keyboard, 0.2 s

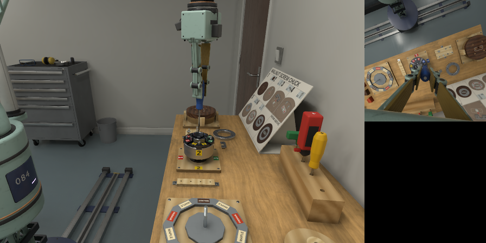R 60 191 753, 0 100 0, 51 0 86, 25. Camera 432, 0 38 93, 100 0 0

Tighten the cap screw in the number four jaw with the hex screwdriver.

> a1 f4 q2 x25
